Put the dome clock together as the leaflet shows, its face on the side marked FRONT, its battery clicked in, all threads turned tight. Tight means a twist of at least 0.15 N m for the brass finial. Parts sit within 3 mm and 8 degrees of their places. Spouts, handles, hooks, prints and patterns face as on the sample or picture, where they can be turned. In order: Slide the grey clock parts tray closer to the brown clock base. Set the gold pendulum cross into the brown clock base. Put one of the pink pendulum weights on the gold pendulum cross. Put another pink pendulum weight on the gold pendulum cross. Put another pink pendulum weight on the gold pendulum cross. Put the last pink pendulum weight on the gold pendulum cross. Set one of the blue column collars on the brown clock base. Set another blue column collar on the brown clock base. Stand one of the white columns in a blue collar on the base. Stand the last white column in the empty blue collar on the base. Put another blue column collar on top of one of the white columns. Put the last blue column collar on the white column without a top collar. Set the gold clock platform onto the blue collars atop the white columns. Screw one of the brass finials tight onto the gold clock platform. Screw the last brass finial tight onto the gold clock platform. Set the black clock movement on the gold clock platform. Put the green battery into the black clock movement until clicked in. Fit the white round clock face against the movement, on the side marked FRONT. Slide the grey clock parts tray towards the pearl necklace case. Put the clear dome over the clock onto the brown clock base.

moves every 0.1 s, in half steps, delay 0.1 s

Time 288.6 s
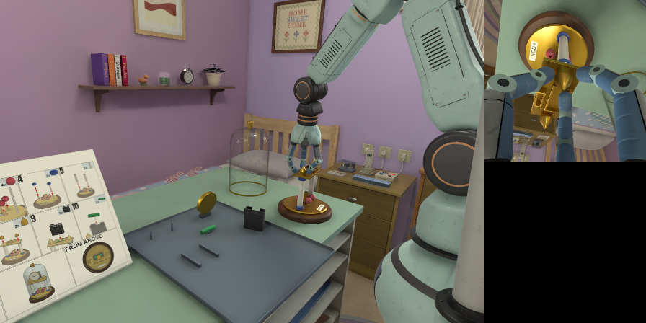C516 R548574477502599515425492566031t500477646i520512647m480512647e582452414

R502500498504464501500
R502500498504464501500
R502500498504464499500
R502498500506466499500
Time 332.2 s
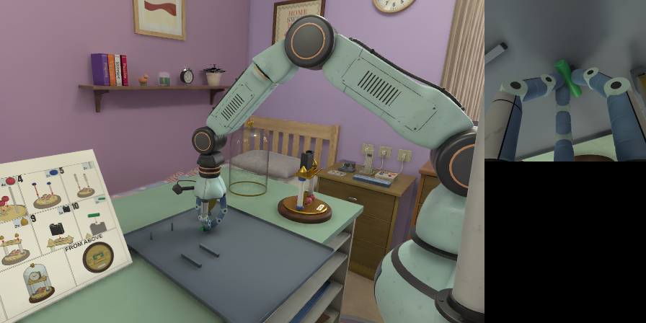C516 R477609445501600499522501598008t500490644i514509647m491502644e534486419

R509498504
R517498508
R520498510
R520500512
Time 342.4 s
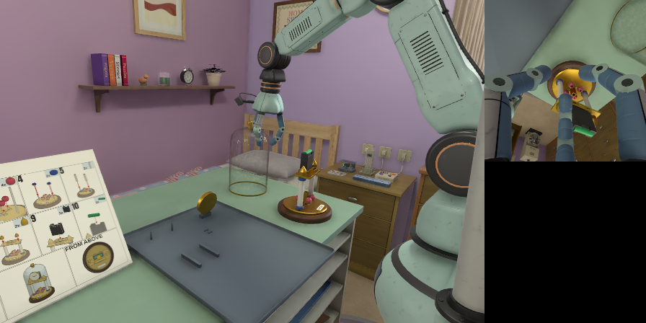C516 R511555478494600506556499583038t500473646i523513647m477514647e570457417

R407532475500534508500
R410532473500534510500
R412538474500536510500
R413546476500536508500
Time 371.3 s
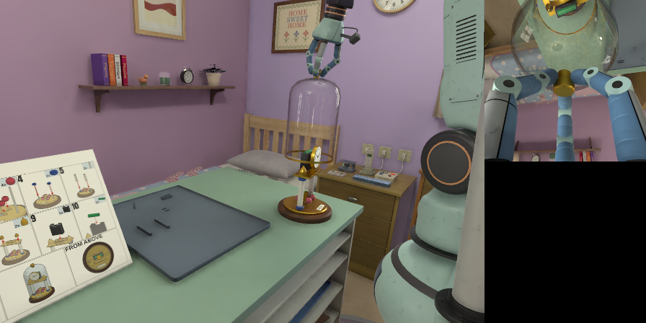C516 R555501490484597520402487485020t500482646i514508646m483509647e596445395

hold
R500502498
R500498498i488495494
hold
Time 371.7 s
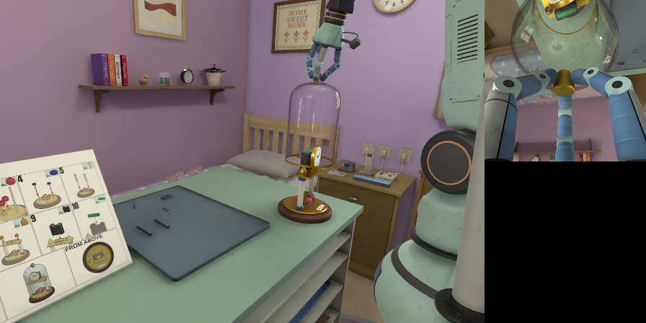C516 R555502489484597520402487485020t500482646i514508646m483509647e596445394

hold
hold
R502510502
R501526504
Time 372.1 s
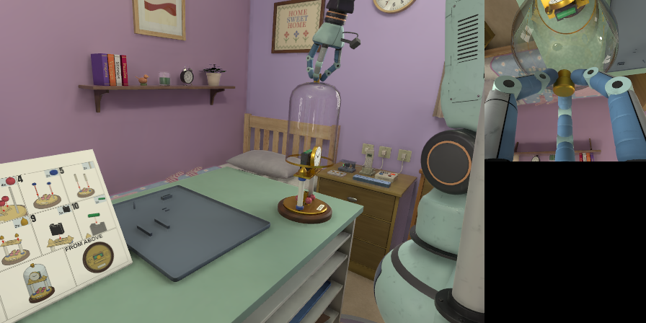C516 R555502489484597520402487485020t500482646i514508646m483509647e596445394

R502538502
R500546500
R500550500
R500552500
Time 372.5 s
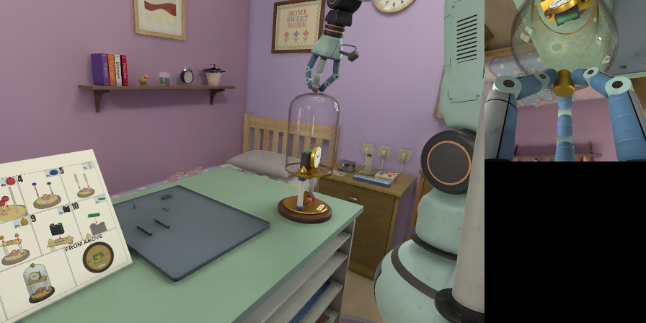C516 R556512490484597520402487485020t500482646i514508646m483509647e596445395

R500550498
R500550498
R500550498
R500550500
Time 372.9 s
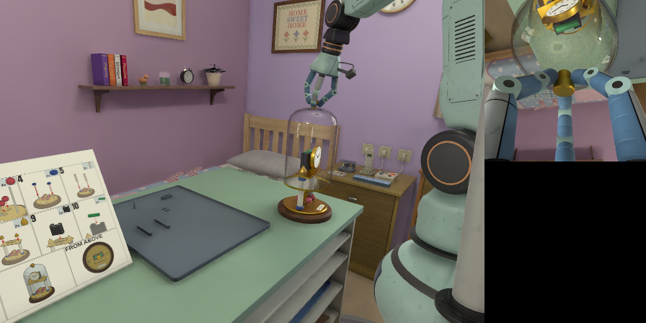C516 R556524490484597520402487485020t500482646i514508646m483509647e596445396

R500550500
R500550500
R500546498t499512494
R500540498
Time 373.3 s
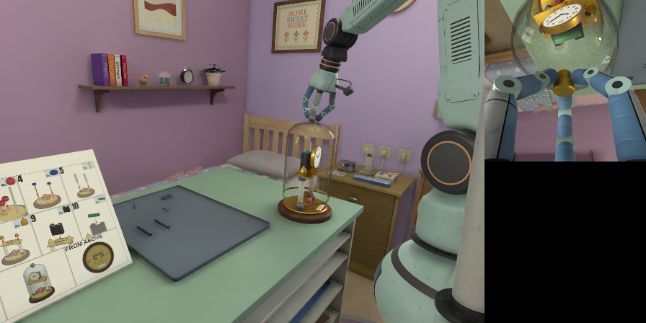C516 R556535490484597520402487485020t500482646i514508646m483509647e594446399

R500528500
R500518498
R498512498
R499512496t500508496i492495496m511492494
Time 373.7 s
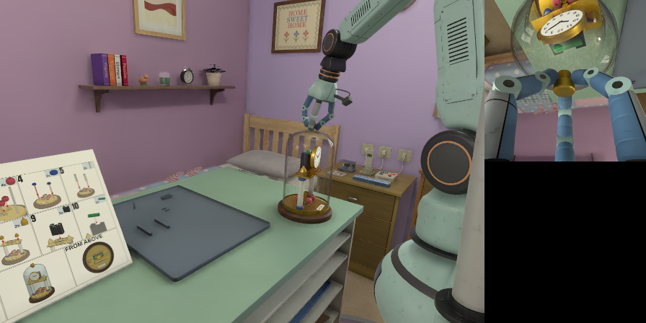C516 R555541490484597520402487485020t500482646i514508646m483510647e594446401

R499506496t500503499i497498499m504497499
Rt500499500i501501500m499501500
Rt500497500i503502500m497502500
Rt500497500i503502500m497502500
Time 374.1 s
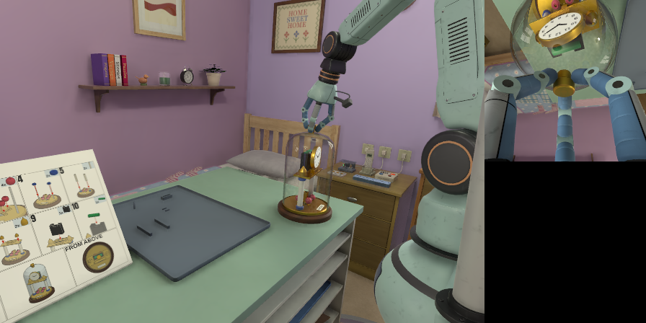C516 R555542489484597520402487485023t500480646i515509646m482510647e594446401

hold
hold
hold
Rt500500499
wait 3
R500496500t500495500i506504500m495503500
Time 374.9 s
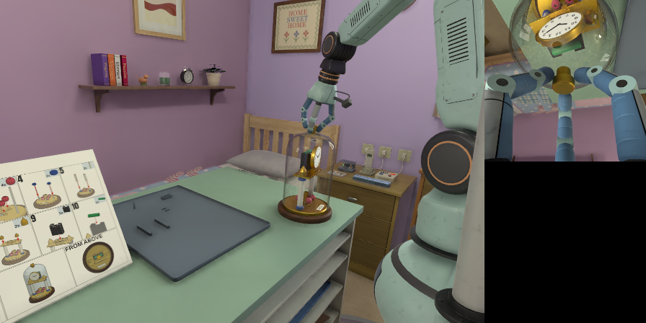C516 R555543489484597520402487485029t500477646i518510646m479512647e593446401

R500492500t500492500i507505500m494503500
R503480496i507504500
R506470493t500497500
R508460489
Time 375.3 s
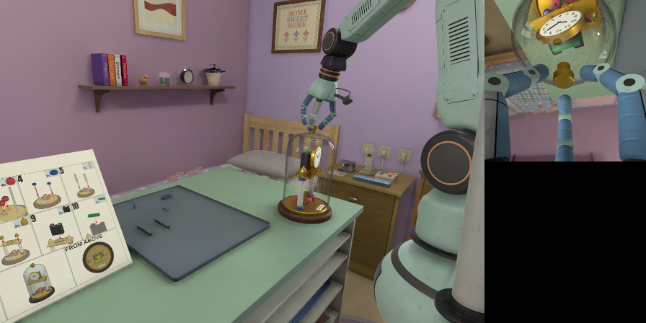C516 R556538488484597520402487485044t500469646i525515646m474514647e594446399

R508450489
R509440488
R511434486
R513430484
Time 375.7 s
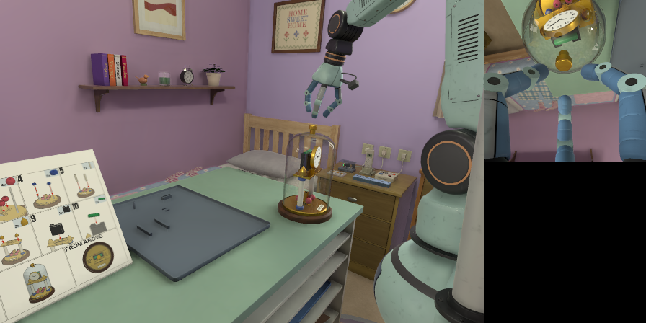C516 R557528486484597520402487485044t500469646i526515646m474515647e596445394

R513430484
R511444488
R506462493
R503480496
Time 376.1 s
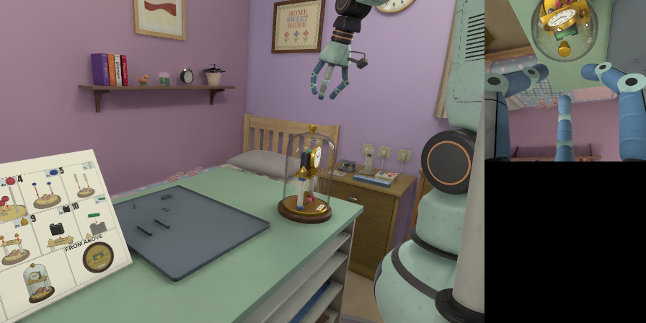C516 R560513483484597520402487485044t500469646i526515646m474515647e599444388

hold
hold
hold
hold
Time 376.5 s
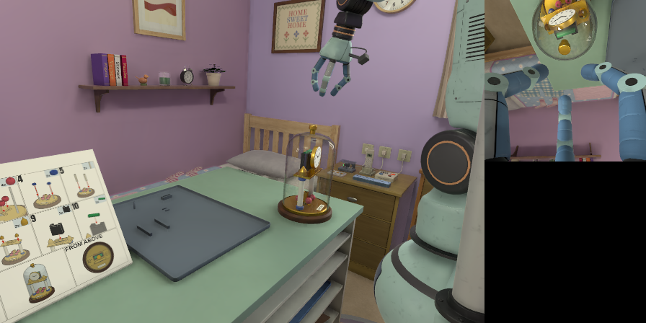C516 R560513483484597520402487485044t500469646i526515646m474515647e599444387

hold
hold
hold
hold
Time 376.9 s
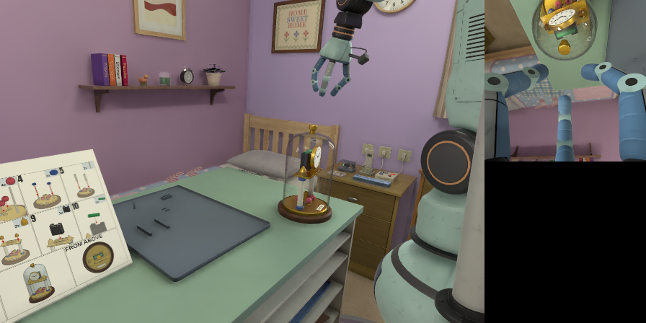C516 R560513483484597520402487485044t500469646i526515646m474515647e599444387

hold
hold
hold
hold
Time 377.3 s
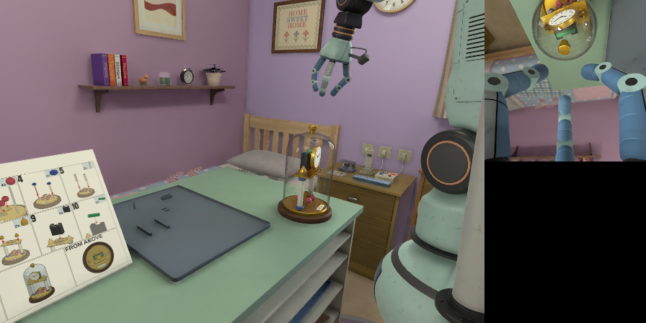C516 R560513483484597520402487485044t500469646i526515646m474515647e599444387

done
